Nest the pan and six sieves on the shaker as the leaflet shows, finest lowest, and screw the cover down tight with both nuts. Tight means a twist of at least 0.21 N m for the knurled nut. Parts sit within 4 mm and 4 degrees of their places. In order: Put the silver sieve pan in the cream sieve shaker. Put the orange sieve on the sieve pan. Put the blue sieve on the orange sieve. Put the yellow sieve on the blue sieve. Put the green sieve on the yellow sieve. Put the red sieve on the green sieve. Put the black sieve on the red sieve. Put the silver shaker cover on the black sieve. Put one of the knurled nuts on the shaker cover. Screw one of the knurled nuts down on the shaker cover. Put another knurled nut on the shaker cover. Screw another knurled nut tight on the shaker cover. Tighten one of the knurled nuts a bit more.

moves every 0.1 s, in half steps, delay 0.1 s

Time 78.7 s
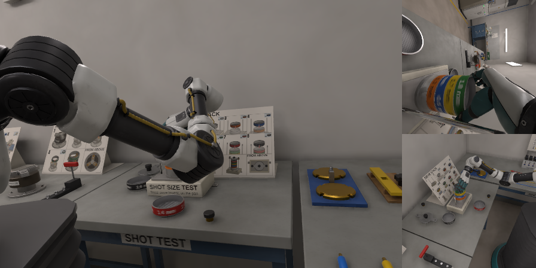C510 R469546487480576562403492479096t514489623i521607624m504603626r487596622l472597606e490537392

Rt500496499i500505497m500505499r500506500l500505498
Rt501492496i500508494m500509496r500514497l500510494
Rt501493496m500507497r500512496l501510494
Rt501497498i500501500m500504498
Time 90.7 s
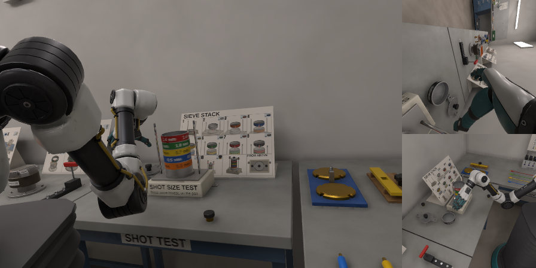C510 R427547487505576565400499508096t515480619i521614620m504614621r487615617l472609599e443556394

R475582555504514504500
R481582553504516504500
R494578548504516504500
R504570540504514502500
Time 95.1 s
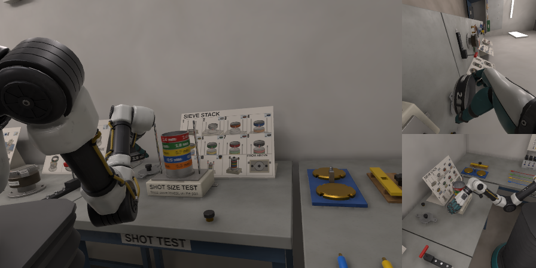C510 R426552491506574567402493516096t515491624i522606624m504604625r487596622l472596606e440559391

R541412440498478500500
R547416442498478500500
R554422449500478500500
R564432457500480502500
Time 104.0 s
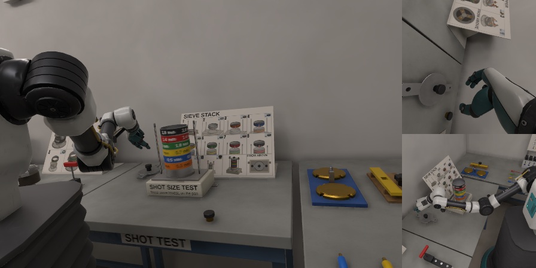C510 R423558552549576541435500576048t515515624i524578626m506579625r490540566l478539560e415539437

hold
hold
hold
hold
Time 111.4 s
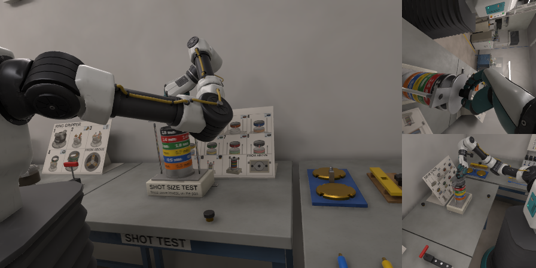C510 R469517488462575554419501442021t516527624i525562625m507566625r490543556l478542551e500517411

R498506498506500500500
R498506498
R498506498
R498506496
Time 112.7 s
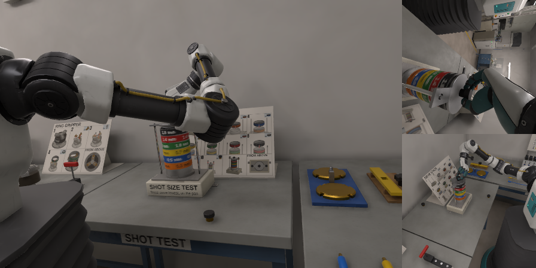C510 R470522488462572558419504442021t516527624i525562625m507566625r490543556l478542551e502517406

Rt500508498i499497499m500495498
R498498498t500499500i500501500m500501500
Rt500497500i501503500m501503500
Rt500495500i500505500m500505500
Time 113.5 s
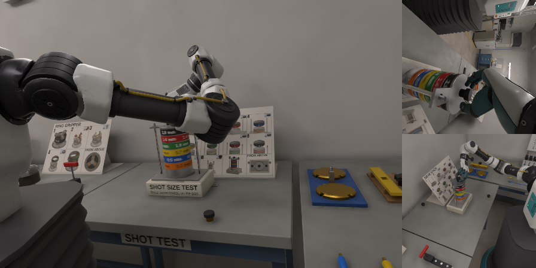C510 R470524487462572558419505442047t515516624i525577625m507579625r490542559l478540554e503518405

Ri500499500l500500503
Rr500500502l500500502
Rt500501500r500500502
Rr500500502l501500501
Rr500500502l501500501
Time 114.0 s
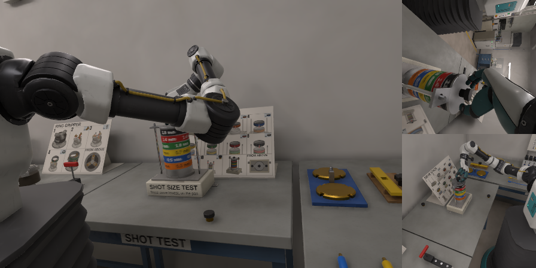C510 R470524487462572558419505442048t515515624i524579625m507578625r490540564l478540558e503518405

Rr500500502
R498492498l500499501
R498474498
R498456498
R496454500498506498500
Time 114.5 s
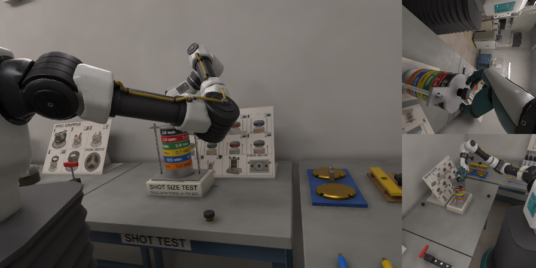C510 R470521487462572558419505442048t515515624i524579625m507578625r490540566l478539559e502517405

R496462502494514498500
R498470506492522496500
R500474510492530494500
R501476514492534494500
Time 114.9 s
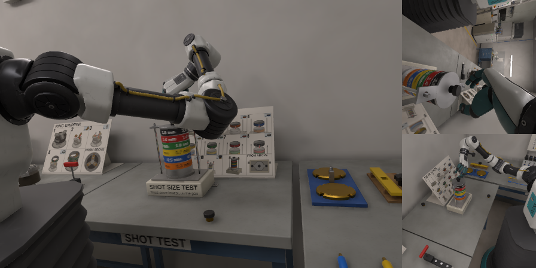C510 R470514489471576559413504451048t515515624i524579625m507578625r490540566l478539559e502515408

R503480516492536494500
R505484518494536494500
R507488520494536494500
R509492518496536496500t500506500i499497500m500497499r500500499
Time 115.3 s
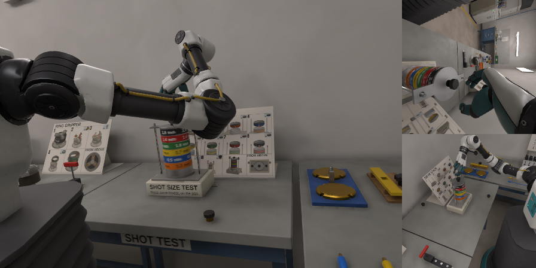C510 R472511493490580560403506475048t515515624i524579625m507578625r490540566l478539559e501516410

R511494517496538496500t500502500m500498500r501500500
R513496515498538496500t500508499i499496500m500496499r500500499l501500499
R513496513500536498500t500499500i500499500m500500501r500500501l501500500
R516500511500536500500m500501500
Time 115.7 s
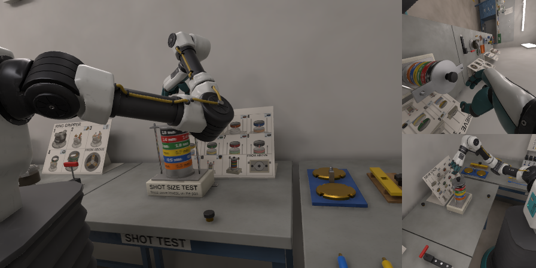C510 R476511497508581558400508502039t515521624i523575625m507575625r490540566l479539559e500517411

R518500509500538500500l500500501
R518502507502538500500
R518502505504536500500i500501500
R518502503504536502500
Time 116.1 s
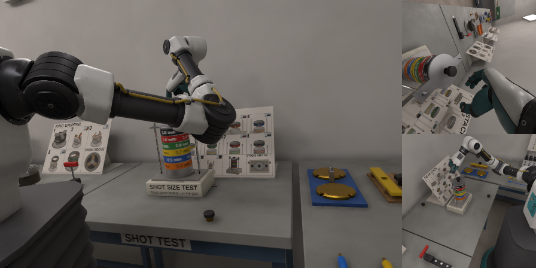C510 R481512498523581554405508529043t515518624i523576625m507576625r490540567l479539560e501518408

R516500501504536502500
R516502499504538502500
R514502497504538502500
R512502497504534502500
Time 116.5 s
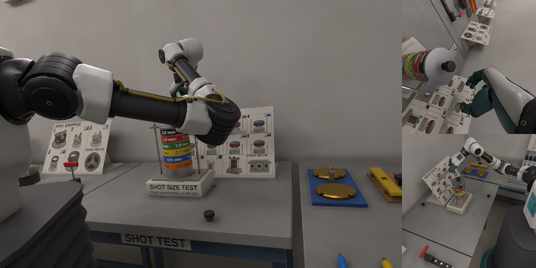C510 R485513499535581548416505554043t515518624i523576625m507576625r490540567l479539560e503518403

R512500497504530500500
R510500496504524500500
R506500496504518500500
hold
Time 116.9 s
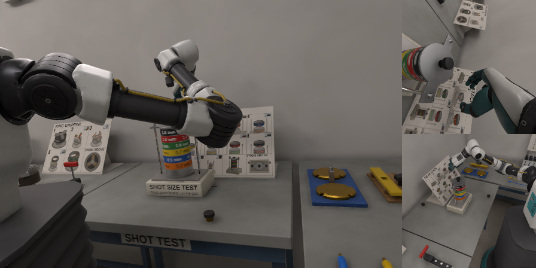C510 R488514498543580542428502570043t515518624i523576625m507576625r490540567l479539560e504519401

hold
R498496500500500500500
hold
B500501501
B503504509
B508511523
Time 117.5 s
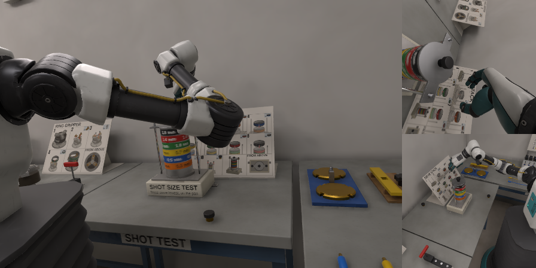C510 R489514498544580542430502571043t515518624i523576625m507576625r490540567l479539560e504519400

B513520540
B517528554
B520533565
B521535569
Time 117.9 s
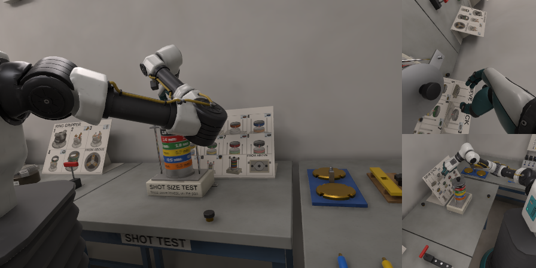C510 R467514511539580546423501563044t515518624i523576625m507576625r490540567l479539560e491520417

B521536570
B519534566
B517529557
B513522543
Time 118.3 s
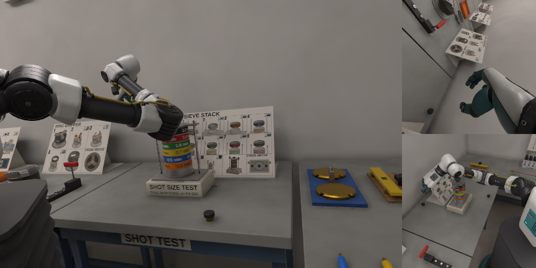C510 R419514532530580553412502547044t515518624i523576625m507576625r490540567l479539560e463519443

B509514528
hold
hold
hold
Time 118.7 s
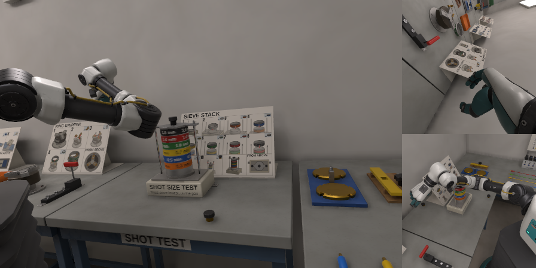C510 R396514537525579555408502539044t515518624i523576625m507576625r490540567l479539560e450518452

hold
hold
hold
R494496498
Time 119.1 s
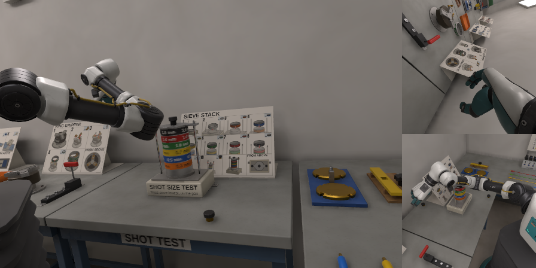C510 R398514537525580555408501539044t515518624i523576625m507576625r490540567l479539560e449519453

hold
hold
hold
R500498500
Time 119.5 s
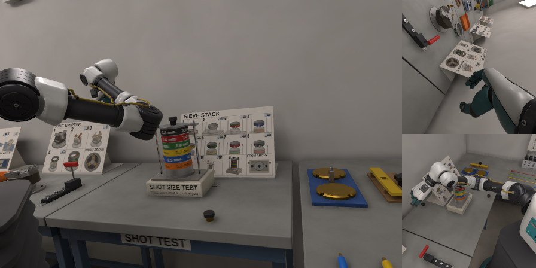C510 R398514537525580555408502539044t515518624i523576625m507576625r490540567l479539560e450519453

R510514508500506498500
R525530519500514496500
R539548530500520496500
R546558534500524494500
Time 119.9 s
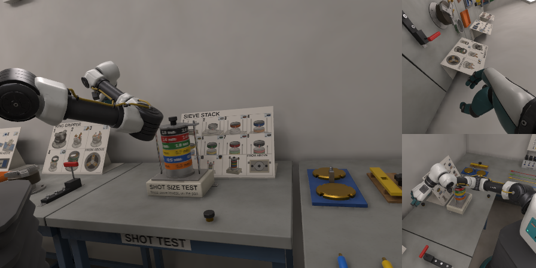C510 R401517539528579554410503543044t515518624i523576625m507576625r490540567l479539560e450520452

R554566539500526494500
R554566539502526494500
R558570539504528494500
R558570537504528494500
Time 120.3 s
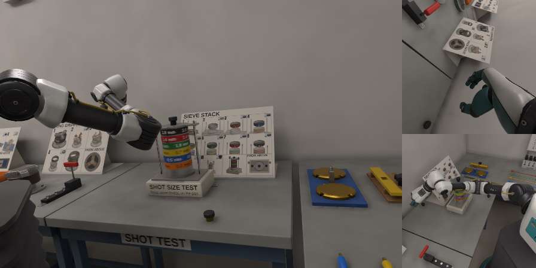C510 R412531547540578548419506559044t515518624i523576625m507576625r490540567l479539560e447528450

R560570535502526494500
R560568535502526494500
R560568535504524496500
R562570535504524496500
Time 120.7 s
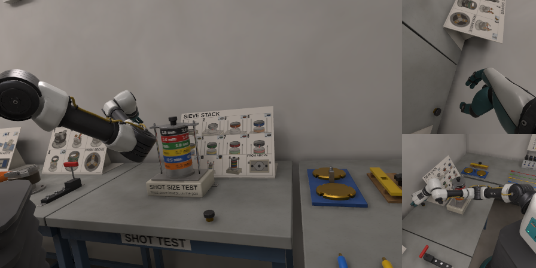C510 R426546555551576540432508573044t515518624i523576625m507576625r490540567l479539560e441536449

R565568533502524498500
R563566533502522500500
R565564531502520502500
R567562527502518506500
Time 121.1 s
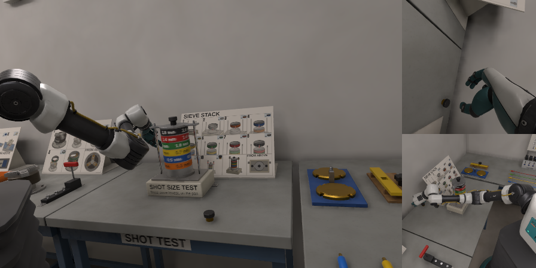C510 R440562562558575531446507584044t515518624i523576625m507576625r490540567l479539560e434541451

R567556523501514512500
R561548517501508514500
R549536512503504516500
R536526508503502514500
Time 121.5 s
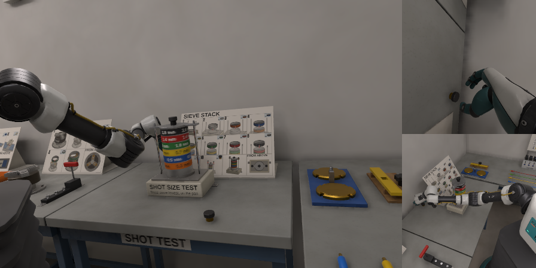C510 R453575567555579525454504589044t515518624i523576625m507576625r490540567l479539560e430539455

R520512501502502508500
hold
hold
hold
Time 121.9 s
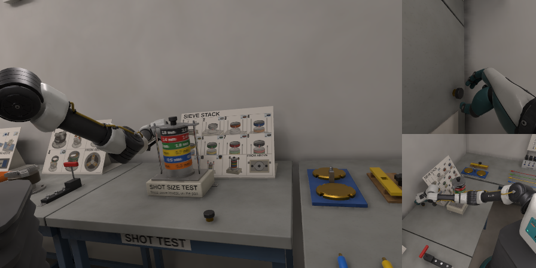C510 R458580569550583525455500589044t515518624i523576625m507576625r490540567l479539560e430537457

hold
hold
R502510500500500502500
R504524504
R502530502
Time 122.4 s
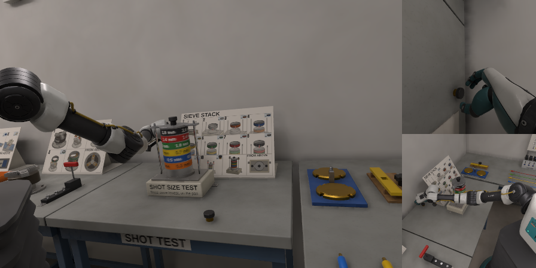C510 R459582569550583525455500589044t515518624i523576625m507576625r490540567l479539560e429537458

R498524498
R498512496
R498500496
hold
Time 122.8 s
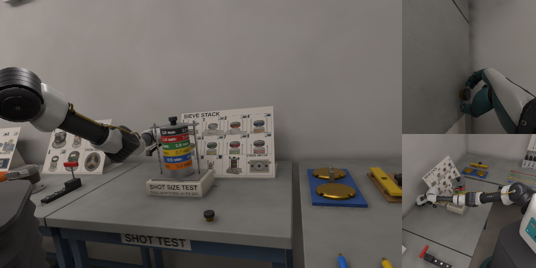C510 R459587570550583525455500589044t515518624i523576625m507576625r490540567l479539560e426536460

Rt500506500i500495500m500495500
Rt500512500i500489500m500488500
Ri500489500
Rt500510500i500489500m500490500
Rt500506498i500498499m499498499r500500499l500500499
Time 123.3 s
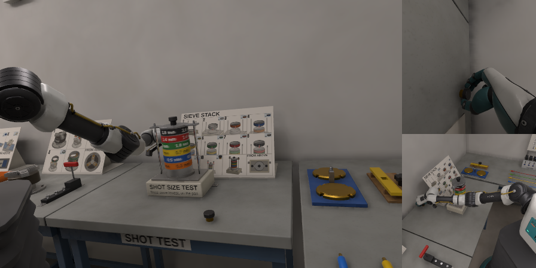C510 R459587570550583525455500589026t515526624i524568625m507567625r490540567l479539560e426536460

Rt502518494i499494498m499494497r500500497l500500497
Rt503529488i498489495m499489494l501500497
Ri498487495r500500497
Rt503528490i498483495m500485494r500500497l501501497
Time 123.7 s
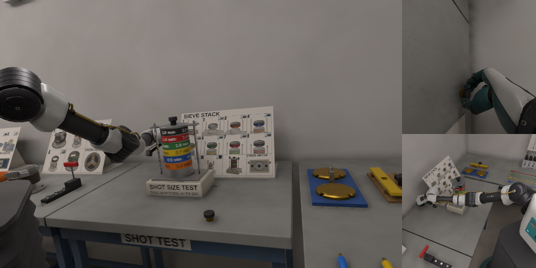C510 R459587570550583525455500589023t515529624i524567625m506566625r490540564l479539557e426536460

Rr500500497
Rr500500497l500500498
Rt503528489i498485495r500500497l500500498
hold
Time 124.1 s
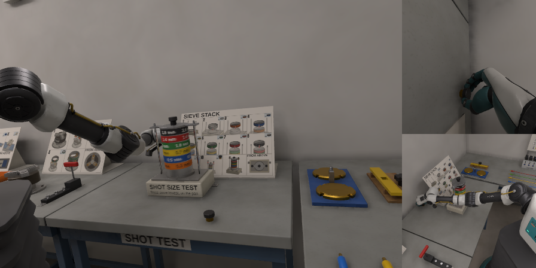C510 R459586570550583525455500589022t515529624i524566625m507566625r490540561l479540555e426536460

Rr500501497l500501498
hold
hold
R500494494r499501499l500501499
hold
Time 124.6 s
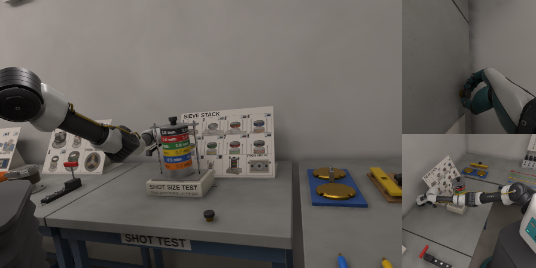C510 R459586570550583525455500589022t515529624i525566625m507566625r490541557l479540552e426536460

hold
Rr500502499
hold
R494484496
R488468495500504500500
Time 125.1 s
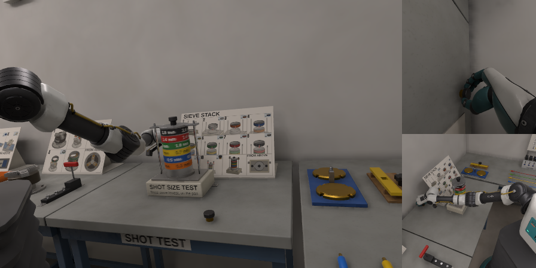C510 R459586569550583525455500589022t515529624i525566625m507566625r490543556l478541551e426536460

R470454497500508500500
R444446497500510500500
R424442498
R414436500
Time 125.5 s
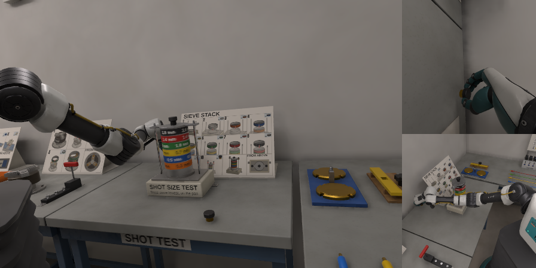C510 R451578569551583522460500591022t515529624i525566625m507566625r490543556l478541551e426538458

R412430500500498500500
R412426500500496500500
R418432498500494500500
R424436498500494500500
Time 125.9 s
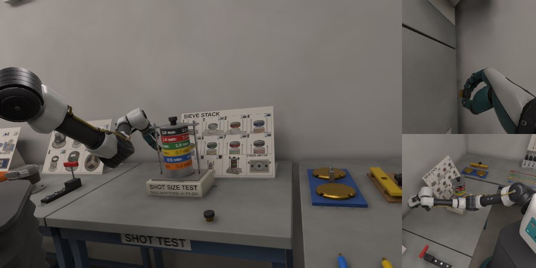C510 R433564570550583523458500591022t515529624i525566625m507566625r490543556l478541551e421540459

R434444497500496500500
R446452495500496500500
R466468496
R484482497
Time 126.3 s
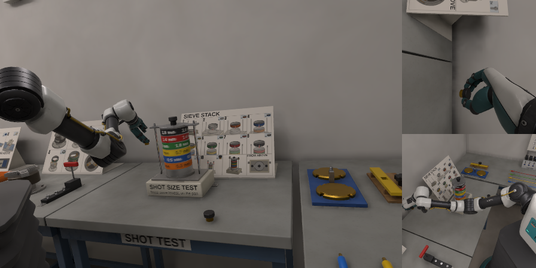C510 R420554570550583525455500589022t515529624i525566625m507566625r490543556l478541551e413540463

hold
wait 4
R498498498t504529489i497484495
hold
hold
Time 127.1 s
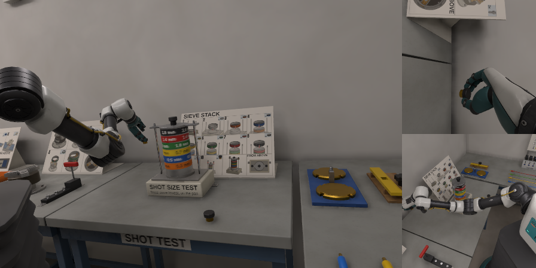C510 R419553570550583525455500589022t515529624i524566625m507566625r490543556l478541551e412540463

hold
R498490496
R498478496e502482500
R500462498e500464500
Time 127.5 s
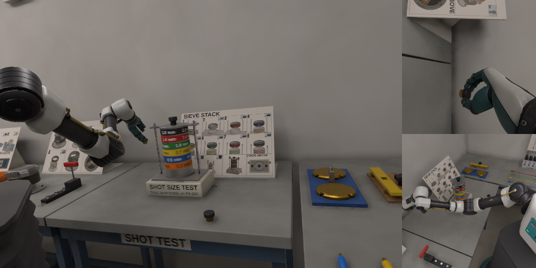C510 R419553570550583525455500589022t516529624i524566625m507566625r490543556l478541551e412540463

R500446498e498450500
R498446496e498450500
R498448496e498450500
R498454498e498452498
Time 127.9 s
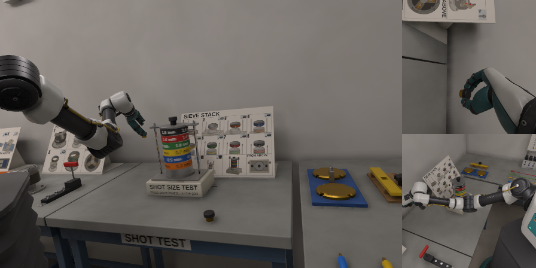C510 R419544570550583525455500589022t516529624i524566625m507566625r490543556l478541551e411531463

R498456498e500454498
R498458498e500456498
R500460496e500456498
R500458496e500454498
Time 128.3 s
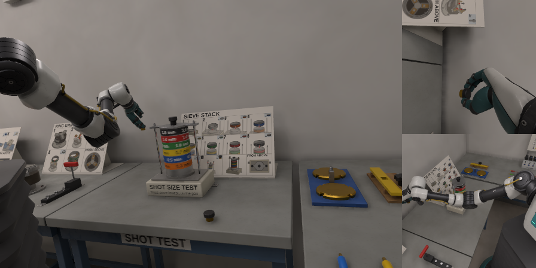C510 R419535570550583525455500589022t516529624i524566625m507566625r490543556l478541551e410522463

R498456496e500454498
R498460496e500456498
R498472496e500462496
hold
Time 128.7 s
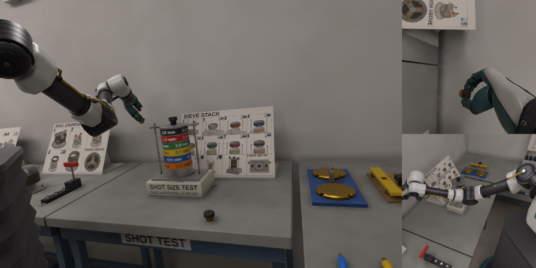C510 R419527570550583525455500589022t516529624i524566625m507566625r490543556l478541551e410513463

hold
hold
hold
hold
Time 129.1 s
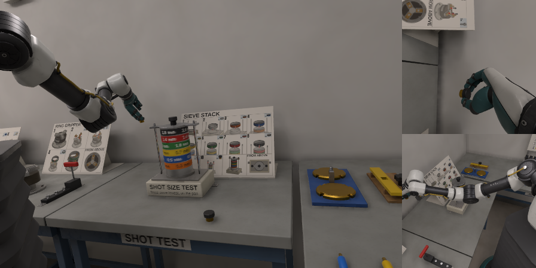C510 R419526570550583525455500589022t516529624i524566625m507566625r490543556l478541551e410510462

B500500499
B495500491
B488501476
B479501460
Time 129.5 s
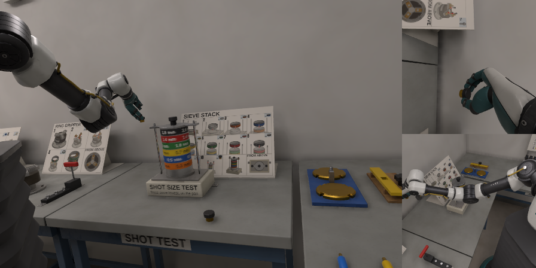C510 R421526569550583524456500590022t516529624i524566625m507566625r490543556l478541551e411510461

B472502446
B466502436
R500492494 B463503429
B463503429
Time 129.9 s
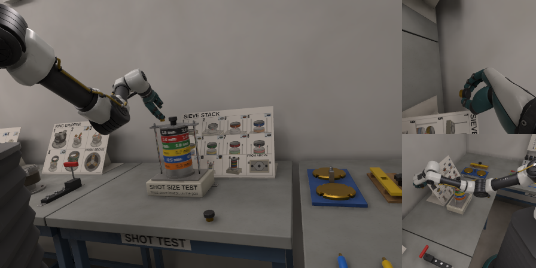C510 R453526547553583517470500595022t516529624i524566625m507566625r490543556l478541551e428511441

B466503434
B471502442
B478501455
B485501471
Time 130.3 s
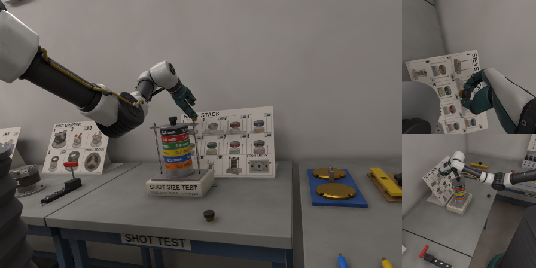C510 R489525511555583507488500599022t516529624i524566625m507566625r490543556l478541551e444510414

hold
hold
hold
hold
